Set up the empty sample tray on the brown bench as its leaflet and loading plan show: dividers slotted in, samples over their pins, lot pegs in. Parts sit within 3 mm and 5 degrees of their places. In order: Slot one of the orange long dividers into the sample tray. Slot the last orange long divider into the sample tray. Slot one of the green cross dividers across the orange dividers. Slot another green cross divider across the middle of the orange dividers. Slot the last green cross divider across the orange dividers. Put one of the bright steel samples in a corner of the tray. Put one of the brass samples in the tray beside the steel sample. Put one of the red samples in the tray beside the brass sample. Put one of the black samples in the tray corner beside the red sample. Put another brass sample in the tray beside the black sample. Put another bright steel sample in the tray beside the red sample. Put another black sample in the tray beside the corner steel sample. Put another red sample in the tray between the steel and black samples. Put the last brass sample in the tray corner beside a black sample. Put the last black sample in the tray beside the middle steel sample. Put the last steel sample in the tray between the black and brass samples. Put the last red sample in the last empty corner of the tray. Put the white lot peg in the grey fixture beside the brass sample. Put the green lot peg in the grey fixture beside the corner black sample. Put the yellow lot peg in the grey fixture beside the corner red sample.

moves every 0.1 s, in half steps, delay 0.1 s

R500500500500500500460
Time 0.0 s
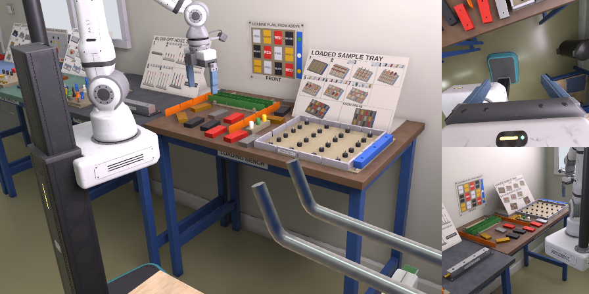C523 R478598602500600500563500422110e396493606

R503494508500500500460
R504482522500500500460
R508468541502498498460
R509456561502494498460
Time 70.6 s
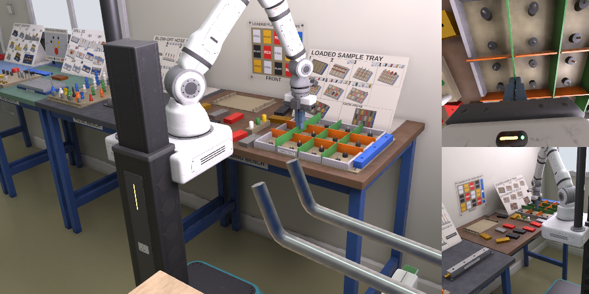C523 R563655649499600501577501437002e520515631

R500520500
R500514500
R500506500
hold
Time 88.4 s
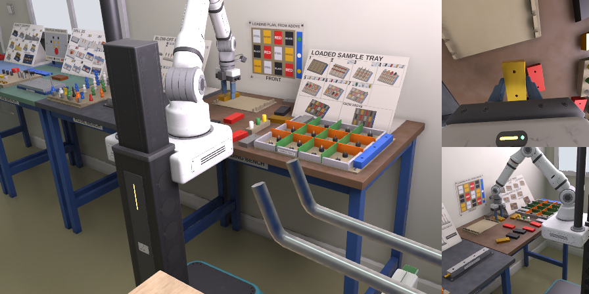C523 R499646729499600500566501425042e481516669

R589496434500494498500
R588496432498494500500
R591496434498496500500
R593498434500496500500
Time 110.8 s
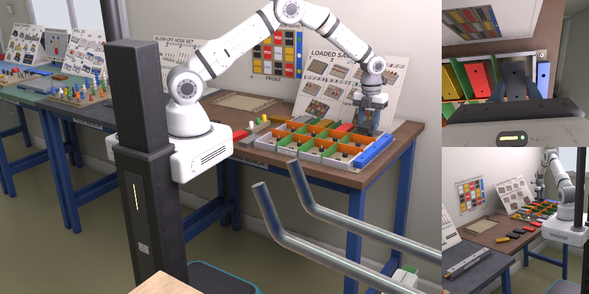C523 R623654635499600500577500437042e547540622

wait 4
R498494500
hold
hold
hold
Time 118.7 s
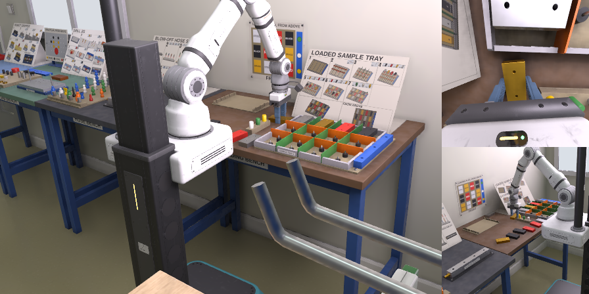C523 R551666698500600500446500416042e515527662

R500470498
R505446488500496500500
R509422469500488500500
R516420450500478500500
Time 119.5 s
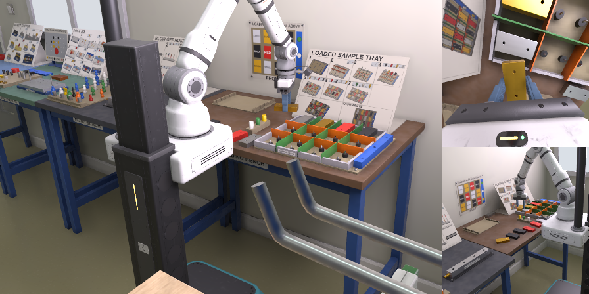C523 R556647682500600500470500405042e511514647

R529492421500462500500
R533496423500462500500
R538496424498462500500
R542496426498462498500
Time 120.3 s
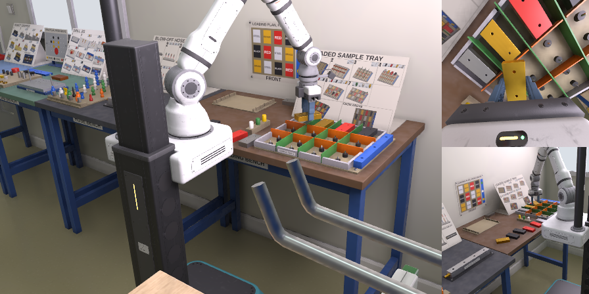C523 R573646650500600501528501404042e518513630

R550496433498462500500
R553496435498462500500
R557496437500462498500
R559496439500462498500
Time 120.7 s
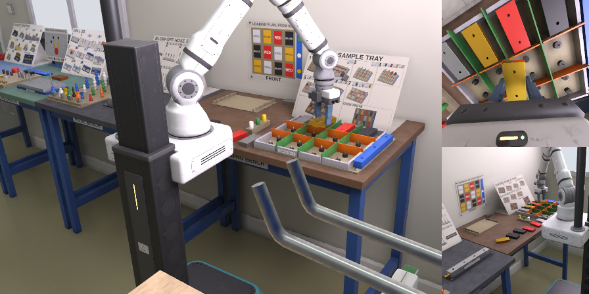C523 R584646635499600500554501416042e524515622

R561496442500462500500
R563500442498466500500
R565504442498474500500
R558510447500484500500
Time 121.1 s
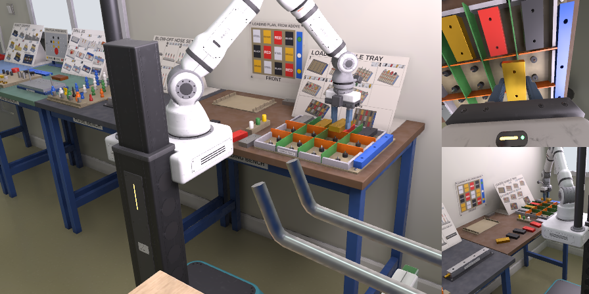C523 R595647624499600500572501431042e531520616

R545516458
R528518475500498498500
R511516491
R502512498
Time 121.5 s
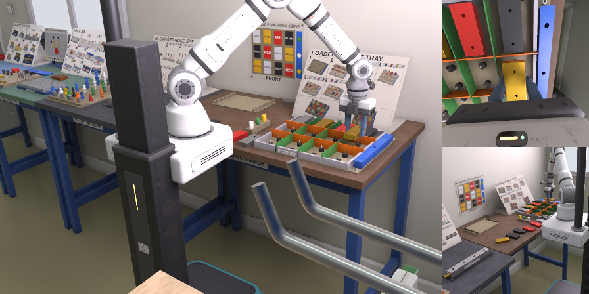C523 R605651615499600500578501437042e538526611

R500506500
hold
hold
hold
R500504500
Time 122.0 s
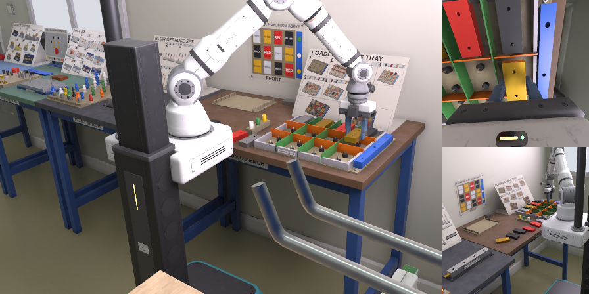C523 R606653614500600500578500437042e539528611

R500516500502500500500
R500522500
R500520500
R500516500
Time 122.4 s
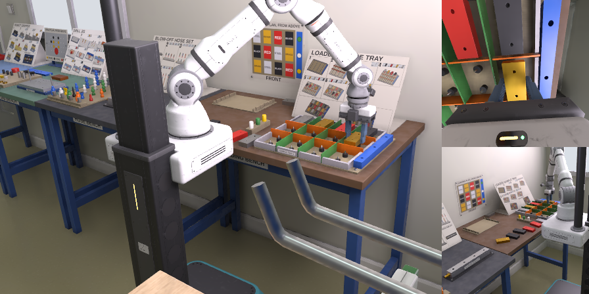C523 R606657614500600501578501437042e541530611

R498516500
R500512500
R500504500
hold
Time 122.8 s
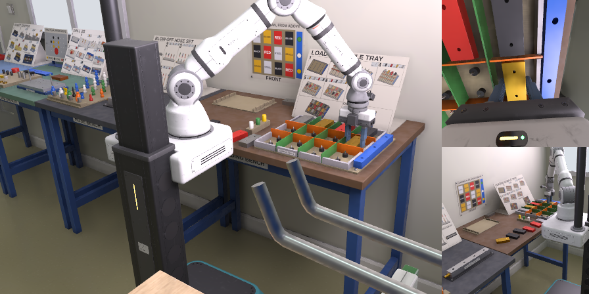C523 R606661614500600501577501437042e542532611

hold
R500496500
hold
hold
hold
R500500500500500500514
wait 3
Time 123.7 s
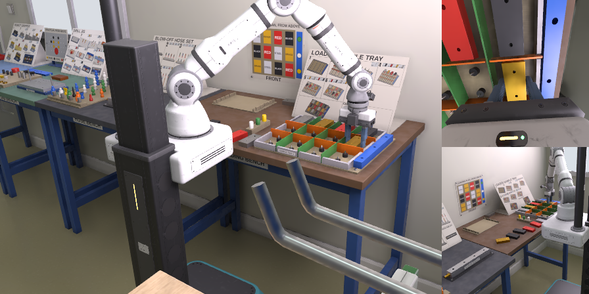C523 R606661614500600501578501437044e542532611

hold
hold
R500494500
R498478500
R493462509
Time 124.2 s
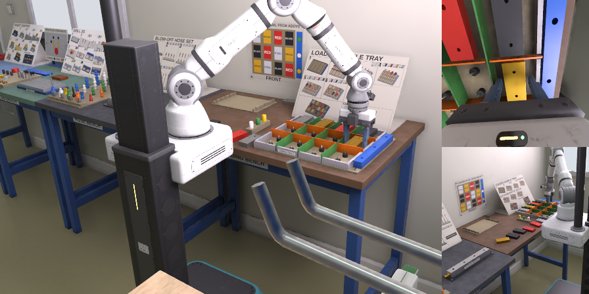C523 R606660614500600501578501437056e542532611

R481448530502502498500
R467448555500508498500
R455464578500516500500
R448484591500524502500
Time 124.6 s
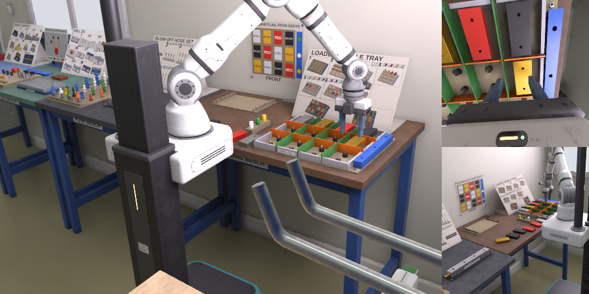C523 R602651621501600501576500435056e536525614

R446494593500532502500
R446496593500536500500
R446498593500536500500
R446500593502536500500
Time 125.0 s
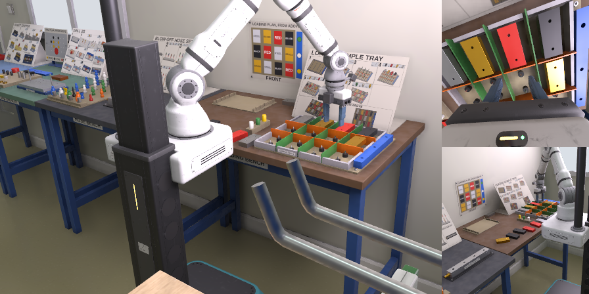C523 R591648641501600500560500420056e529520625

R444502593502536502500
R446500593502538502500
R446500593500538500500
R446498593500536500500
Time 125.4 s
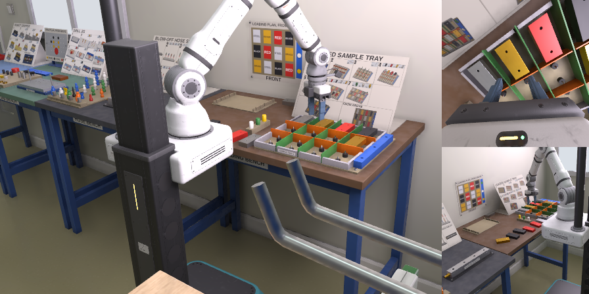C523 R579648661500600501536500407056e523518635

R446498595502536500500
R448500593502536500500
R450500595500536502500
R452500597500538502500
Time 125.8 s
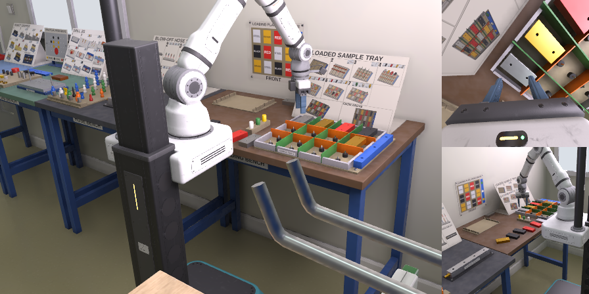C523 R569648679501600500512500401056e517518646

R452500597502538500500
R456500598502536500500
R465498601502536500500
R473498605500536502500
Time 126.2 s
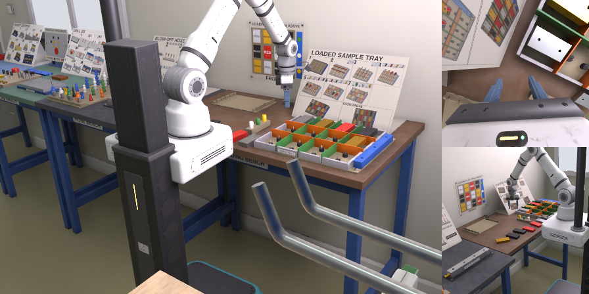C523 R559648700501600500484500401056e512521657

R483500606500536502500
R499500604502536500500
R525500598502534500500
R546500590502530500500
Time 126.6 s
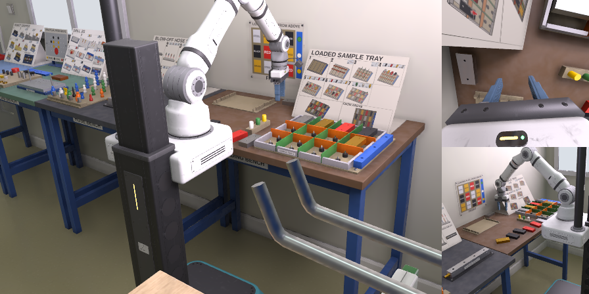C523 R554648726500600499455500411056e510529669

R555504580502520500500
R552508568502510500500
R541514553500504500500
R527518534
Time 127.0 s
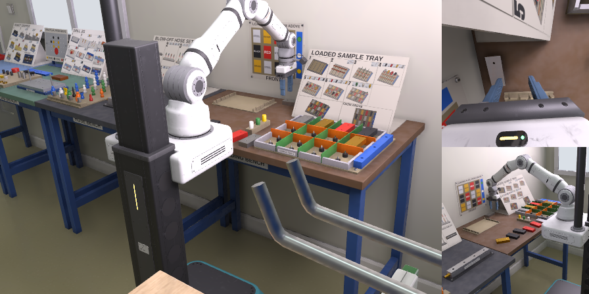C523 R565649743500600500442500419056e515544678

R513518515
R504514504
R500510500
hold
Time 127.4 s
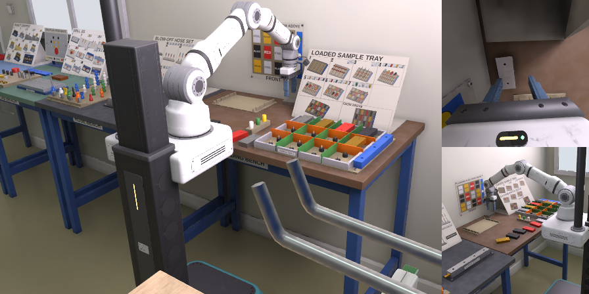C523 R568653748500600499441499419056e518552681

hold
hold
R500500498502500500526
hold
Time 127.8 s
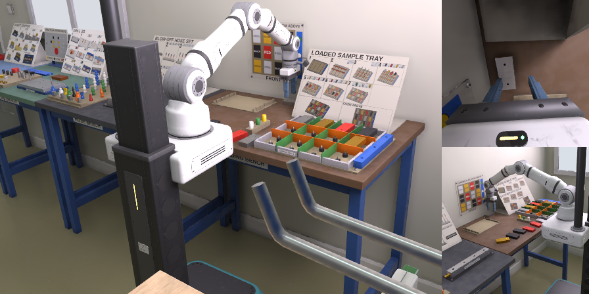C523 R568654748500600500441500419056e518553681

R500498500500500500500
R500498500
hold
hold
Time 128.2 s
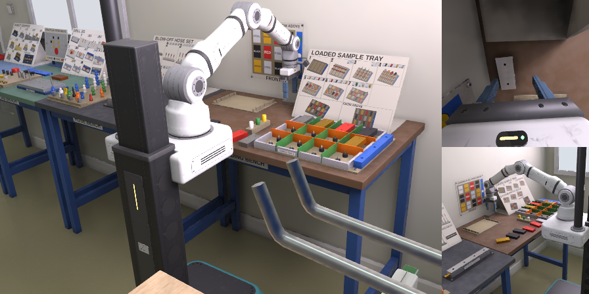C523 R568654748500600500441500419078e518552681

R502504502
R507518507
R511532509500498500500
R509542507
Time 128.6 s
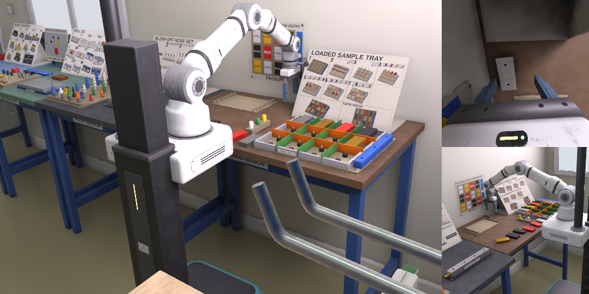C523 R569654748500600500441500419082e518554681

R504546504
R502538502
R500526500
R500514500
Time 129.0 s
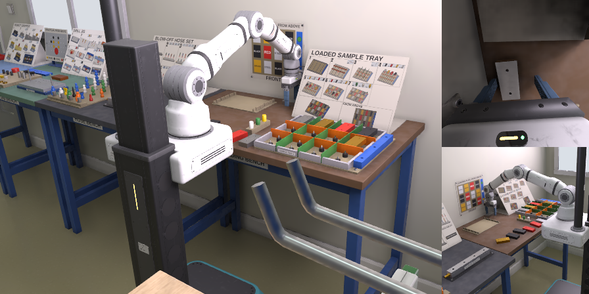C523 R570664749500600500442500419082e520561683

hold
hold
hold
R500500500502500500460
R500500500500500500460
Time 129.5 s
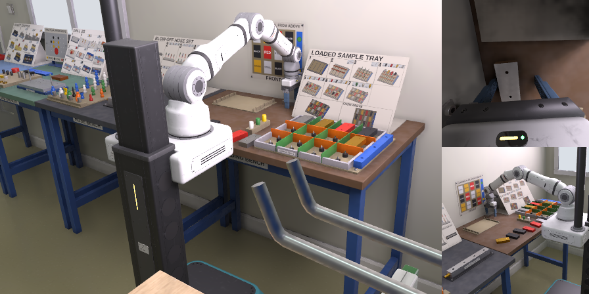C523 R570666749500600500442500419082e520562684

R500498500500500500460
R500500500500500500460
R498500498500500500460
R498500498500500500460
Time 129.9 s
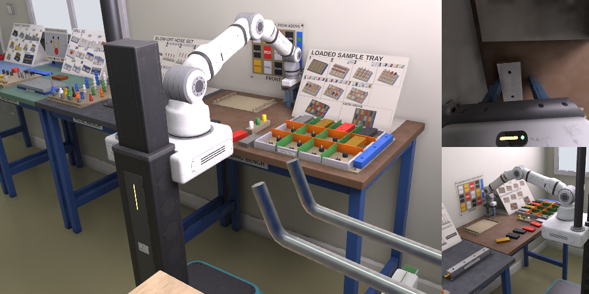C523 R570666750500600500442500419054e520562684

R500500500500500500460
R500500500500500500490
R500498500500500500490
R500484498500500500490
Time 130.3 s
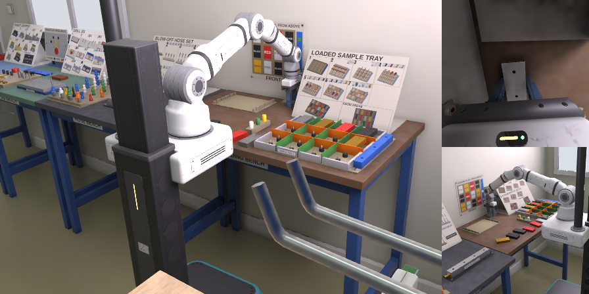C523 R570666749500600500442500419042e520562684

R498464496
R489436485500496500500
R477414468500490500500
R463420447500480500500
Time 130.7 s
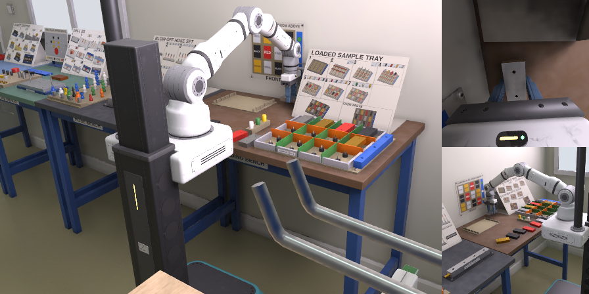C523 R569658747500600500444500417042e519556682

R449440426500470500500
R442466415500466500500
R444480409500464500500
R453490404498462500500
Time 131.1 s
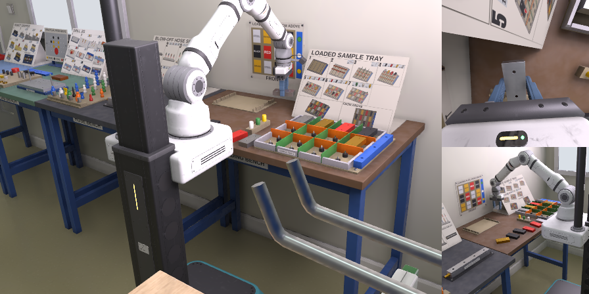C523 R558647732500600501463501407042e512535672

R467494398498462500500
R481496393498462502500
R493496392500462502500
R505496393500462500500
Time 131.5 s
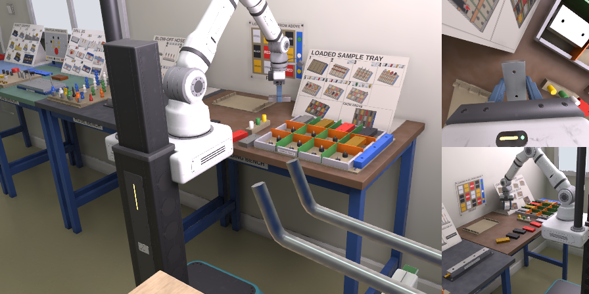C523 R552647710500600501491501400042e508522661

R513496394498462498500
R523496396498462500500
R531498397500462500500
R537498398500462500500
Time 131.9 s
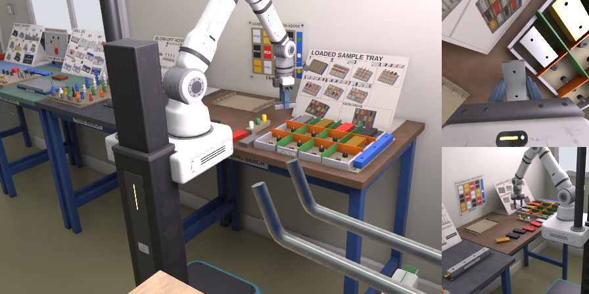C523 R555647687500600501520501402042e510515649

R544496402498462500500
R550496405498464500500
R554496407500464500500
R556496409500462498500
